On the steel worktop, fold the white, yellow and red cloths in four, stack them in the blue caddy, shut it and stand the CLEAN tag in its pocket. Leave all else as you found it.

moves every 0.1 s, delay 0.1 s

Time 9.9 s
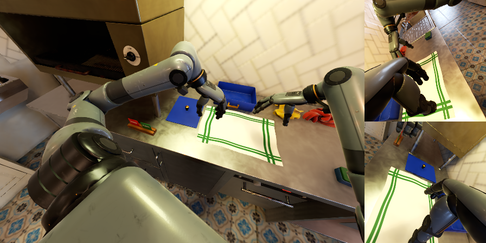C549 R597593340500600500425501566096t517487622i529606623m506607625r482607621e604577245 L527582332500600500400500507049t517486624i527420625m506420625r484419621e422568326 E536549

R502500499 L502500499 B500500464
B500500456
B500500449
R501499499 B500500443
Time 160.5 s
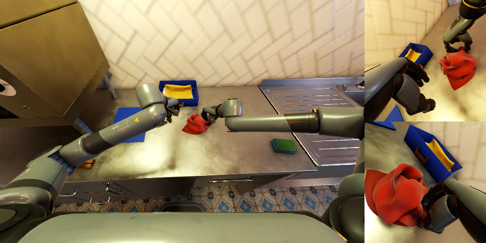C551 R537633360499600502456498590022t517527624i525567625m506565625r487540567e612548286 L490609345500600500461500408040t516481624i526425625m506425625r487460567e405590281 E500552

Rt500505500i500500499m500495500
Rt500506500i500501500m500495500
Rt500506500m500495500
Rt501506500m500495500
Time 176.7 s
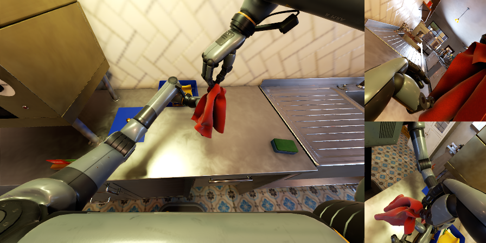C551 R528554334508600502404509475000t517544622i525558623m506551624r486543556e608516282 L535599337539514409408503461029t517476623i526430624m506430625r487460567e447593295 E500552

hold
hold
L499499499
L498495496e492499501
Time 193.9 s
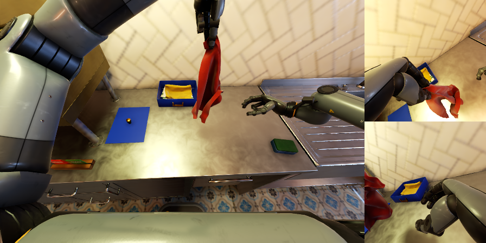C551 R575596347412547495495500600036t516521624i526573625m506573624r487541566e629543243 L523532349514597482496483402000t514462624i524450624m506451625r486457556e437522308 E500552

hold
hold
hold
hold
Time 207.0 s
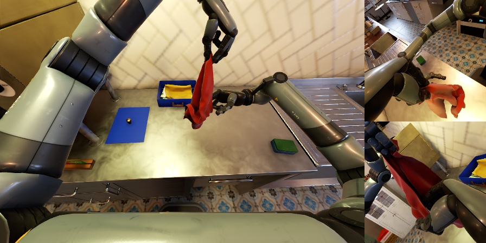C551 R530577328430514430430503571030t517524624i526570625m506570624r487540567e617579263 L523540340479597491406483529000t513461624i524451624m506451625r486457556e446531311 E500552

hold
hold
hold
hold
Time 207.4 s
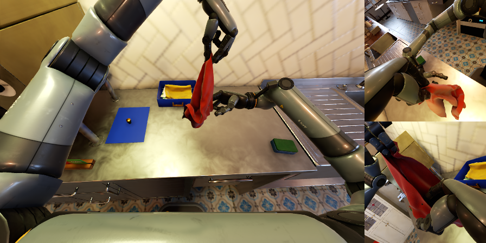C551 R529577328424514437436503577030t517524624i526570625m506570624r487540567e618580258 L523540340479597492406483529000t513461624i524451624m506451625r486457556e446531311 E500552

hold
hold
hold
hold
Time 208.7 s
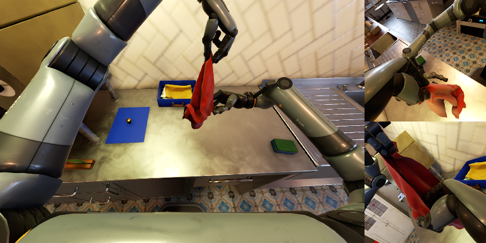C551 R529577329424514437436503577017t517529624i525562625m506565624r487540567e618581259 L523540340479597492406483529000t513461624i524451624m506451625r486457556e446531311 E500552

R498500501t500504500i499493499m500495500
R498500501t500504500i499494500m500495500
Rt500505500m500495500
R499499500t500505500i499495500m500495500
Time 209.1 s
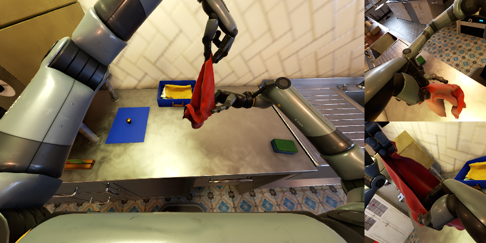C551 R528577329424514437436503577005t517534624i524554625m506558625r487540567e618581260 L523540340479597492406483529000t513461624i524451624m506451625r486457556e446531311 E500552

Rt500505500i499494499m500495500
Rt500505500m500495500
Rt500507500m500495500
Rt500505500m500494500
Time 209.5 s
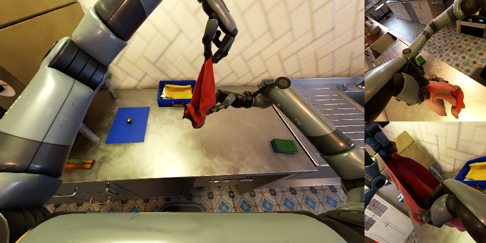C551 R528577329424514437436503577000t517537625i524552625m506553625r487540567e618581260 L523540340479597492406483529000t513461624i524451624m506451625r486457556e446531311 E500552

Rt501511497i499493498m500496498
Rt503524491i499487495m500490494r500500497
Rt505535484i498482492m500485491
Rt505537482i498481491m500484490r500500497
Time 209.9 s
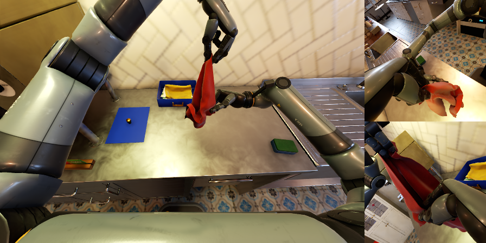C551 R528577329424514437436503577000t516538625i524551625m506550625r487540565e618581260 L523540340479597492406483529000t513461624i524451624m506451625r486457556e446531311 E500552

Rm500485491r500500497
Rt506535483r500500497
Rr500500497
Rr500500497
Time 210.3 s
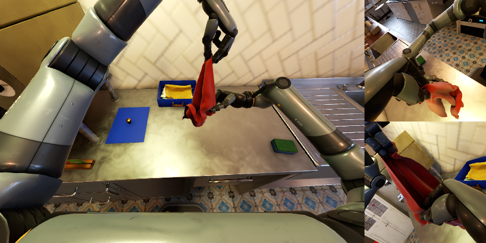C551 R528577329424514437436503577000t515539624i524550625m506549624r487540562e618581260 L523540340479597492406483529000t513461624i524451624m506451625r486457556e446531311 E500552

hold
Rr500501497
hold
hold
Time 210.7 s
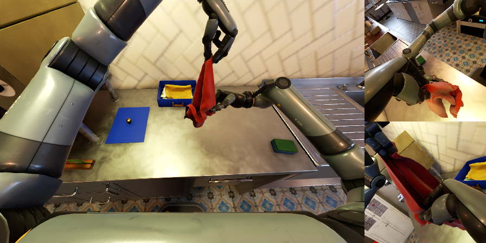C551 R528577329424514437436503577000t515539624i524550625m506549624r487541558e618581260 L523540340479597492406483529000t513461624i524451624m506451625r486457556e446531311 E500552

Rr500501499
hold
Rr500501499
hold
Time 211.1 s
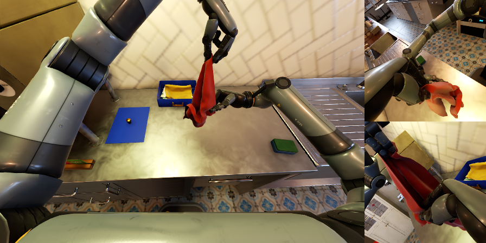C551 R528577329424514437436503577000t515539624i524550625m506549624r487542557e618581260 L523540340479597492406483529000t513461624i524451624m506451625r486457556e446531311 E500552

hold
hold
hold
hold
hold
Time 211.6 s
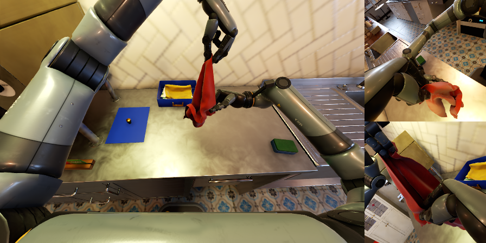C551 R528577329424514437436503577000t515539624i524550625m506549624r486543556e618581260 L523540340479597492406483529000t513461624i524451624m506451625r486457556e446531311 E500552

hold
hold
R501499500 L500500501
R502499501501501498500 L500500502
R503497502502502495500 L500500503500499499500
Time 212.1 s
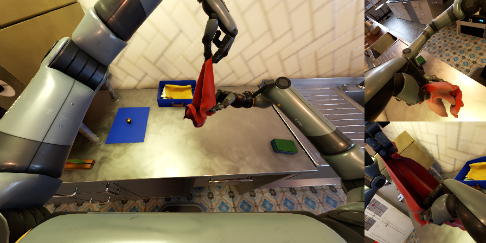C551 R528577329424514437436503577000t515539624i524550625m506549624r486543556e618581260 L523540341479597492406483529000t513461624i524451624m506451625r486457556e446531311 E500552

R504495502503502493500 L500500505501498499500
R506494502504503491500 L499500507501498499500
R507492503504503489500 L499501509501498499500
R508490505505504487500 L500501511501498498500
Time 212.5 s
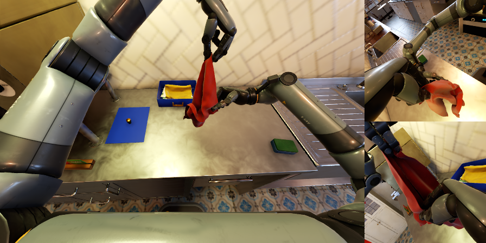C551 R530575330424527441440506580000t515539624i524550625m506549624r486543556e621573259 L523541343481598492405484527000t513461624i524451624m506451625r486457556e446531311 E500552

R509489506507505485500 L500501513501498498500
R510489505507505484500 L499502514502497498500
R510488505507505483500 L499502514502497498500
R510488505507505483500 L499501513502497498500
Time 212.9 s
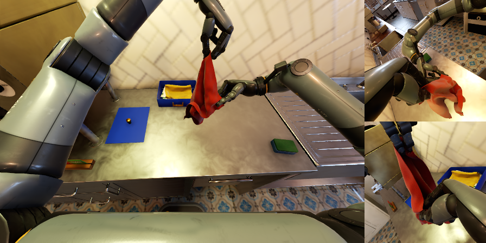C551 R534572333428546448447511584000t515540624i524550625m506549624r486543556e624564259 L523541348484598493404486523000t513461624i524451624m506451625r486457556e446531311 E500552

R510488506507505483500 L500501513501497498500
R509489505507505483500e503471498 L500502513501497498500
R509489505506505483500e502472500 L500502514502497498500
R508489505506506484500e500476501 L500502513502497498500
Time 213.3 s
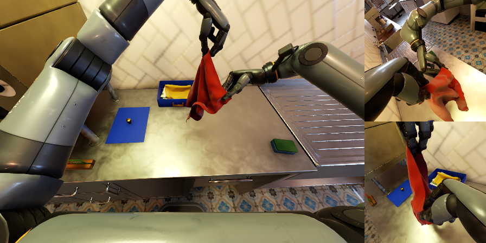C551 R539568336439568460457514589000t515540624i524550625m506549624r486543556e626552258 L523543354487599494402488518000t513461624i524451624m506451625r486457556e447531311 E500552

R505488504505506485500e499479501 L500501512501497498500
R503488502503508486500e498482503 L500501511501497498500
R501489500501510487500 L500501510502496498500
R498489499500511488500 L501501508502496498500
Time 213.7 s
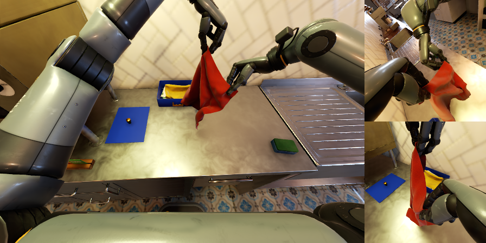C551 R542563338453583471470516594000t515540624i524550625m506549624r486543556e626542259 L523543360490599495401491513000t513461624i524451624m506451625r486457556e449530311 E500552

R495488498499513489500 L500501507501497498500
R492488497497515491500 L501501506501497498500
R490488496496516492500 L502501506501496498500
R489488495495516493500 L502502505501496498500
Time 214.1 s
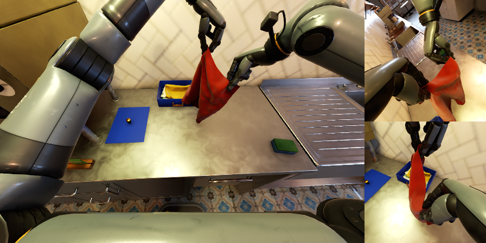C551 R541558337462589477492522597000t516540624i524550625m506548624r486543556e624538264 L524543363493600496401493508000t513461624i524451624m506451625r486457556e449531311 E500552

R489488495495516493500 L501501505501496498500
R489488495495516492500 L501501505501496498500
R489488495495516492500 L501501504501496498500
R489488496496516493500 L501501504501497499500
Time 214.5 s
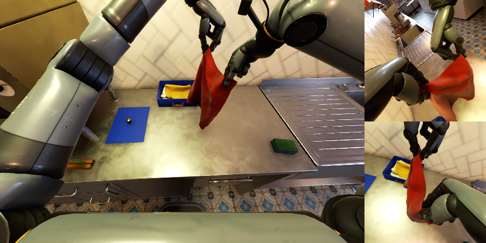C551 R536553335466592479519528594000t516540624i524551625m506548624r486543556e619537274 L524544366496600497400496502000t513461624i524451624m506451625r486457556e448532311 E500552

R490488496496516493500e482484522 L501501505501497499500
R490489495495516493500e482477518 L503501505501496498500
R491490494495515493500e482476515 L502502505501496498500
R491492494496513494500e485478510 L501502504501497499500
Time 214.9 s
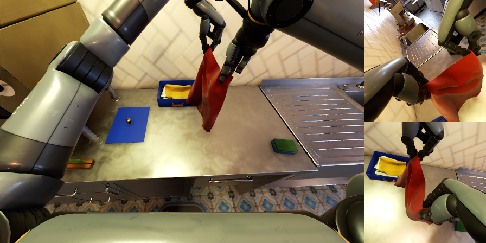C551 R532548333471594481545531584000t517540624i524551625m506547624r486543556e611530284 L525545368498600498400498496000t513461624i524451624m506451625r486457556e447533311 E500552

R493493496497511495500e487479506 L501502504501498499500
R495495496498508496500e490484504 L501502504501498499500
R496497496498506497500e494489502 L501502503
Re496492500 L500501502
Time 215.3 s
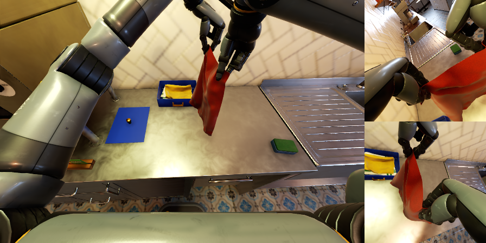C551 R529545331475595481562531572000t517541624i524552625m506548624r486543556e605520288 L526546370500600500400500492000t513461624i524451624m506451625r486457556e447534312 E500552

R499500498500501499500 L500500501
R499500499500501500500 L500500501
hold
hold
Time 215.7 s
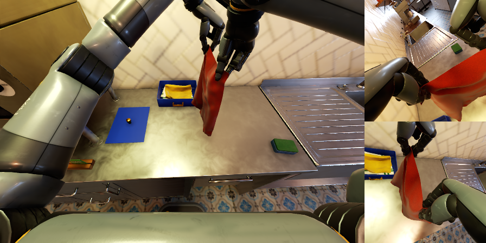C551 R528545330475595481564531571000t517541624i524552625m506548624r486543556e604519287 L526546371500600500400500492000t513461624i524451624m506451625r486457556e447534312 E500552

hold
hold
hold
hold
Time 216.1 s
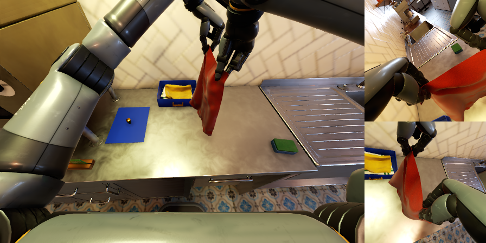C551 R528545331475595481564531571000t517541624i524552625m506548624r486543556e604519288 L526546371500600500400500492000t513461624i524451624m506451625r486457556e447534312 E500552

hold
hold
hold
hold
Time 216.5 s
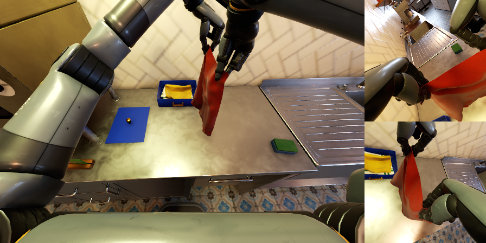C551 R528545331475595481564531571000t517541624i524552625m506548624r486543556e604519288 L526546371500600500400500492000t513461624i524451624m506451625r486457556e447534312 E500552

hold
hold
hold
hold
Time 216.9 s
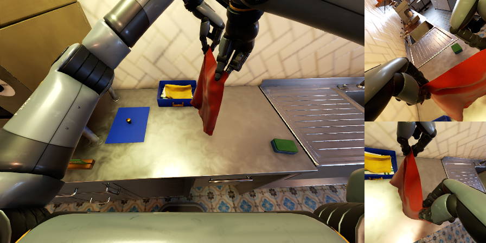C551 R528545331475595481564531571000t517541624i524552625m506548624r486543556e604519288 L526546371500600500400500492000t513461624i524451624m506451625r486457556e447534312 E500552

hold
hold
hold
hold
hold
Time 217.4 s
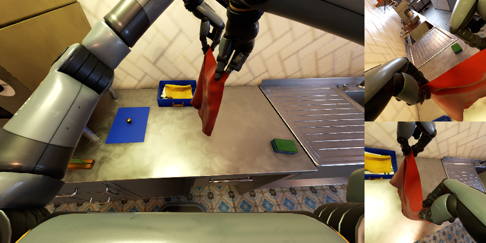C551 R528545331475595481564531571000t517541624i524552625m506548624r486543556e604519288 L526546371500600500400500492000t513461624i524451624m506451625r486457556e447534312 E500552

hold
hold
hold
hold
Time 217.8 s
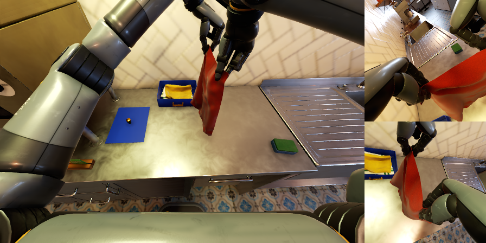C551 R528545331475595481564531571000t517541624i524552625m506548624r486543556e604519288 L526546371500600500400500492000t513461624i524451624m506451625r486457556e447534312 E500552

hold
hold
hold
hold
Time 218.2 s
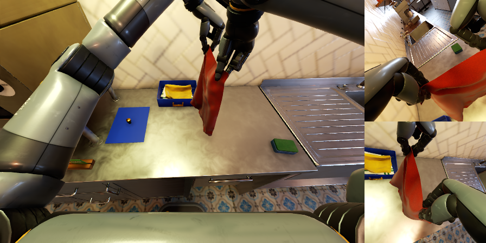C551 R528545331475595481564531571000t517541624i524552625m506548624r486543556e604519288 L526546371500600500400500492000t513461624i524451624m506451625r486457556e447534312 E500552

hold
hold
hold
R500506498e503494494 L500507501
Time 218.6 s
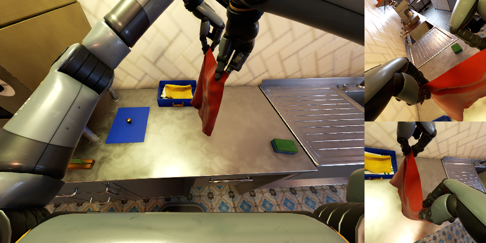C551 R528545331475595481564531571000t517541624i524552625m506548624r486543556e604519288 L526546371500600500400500492000t513461624i524451624m506451625r486457556e447534312 E500552

R499514497e504491491 L499516502
R494523496e501491494 L493527502
R486530496e496496502 L484535502
R473532496e486502515 L472535502e468523498
